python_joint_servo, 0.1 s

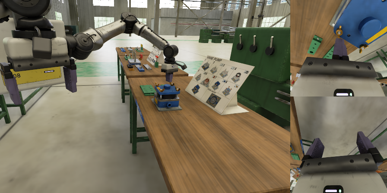R joints 105 26 -88 94 -76 98 -110, 520 -77 1131, 0 0 -100, 0 -100 0, 94. L joints 34 116 -65 100 108 -60 -24, 245 690 958, 0 0 -100, -14 -99 0, 0. Torso joints 305. Camera 911 -175 1256, -66 66 -36, 70 72 2
right.servo_j([1.827, 0.448, -1.529, 1.644, -1.327, 1.704, -1.925])
right.gripper.move(0.094)
left.servo_j([0.598, 2.019, -1.136, 1.744, 1.893, -1.050, -0.412])
left.gripper.move(0.000)
torso.move(0.305)

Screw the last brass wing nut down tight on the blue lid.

right.servo_j([1.829, 0.449, -1.529, 1.643, -1.326, 1.706, -1.926])
left.servo_j([0.590, 1.971, -1.118, 1.661, 1.897, -1.083, -0.448])
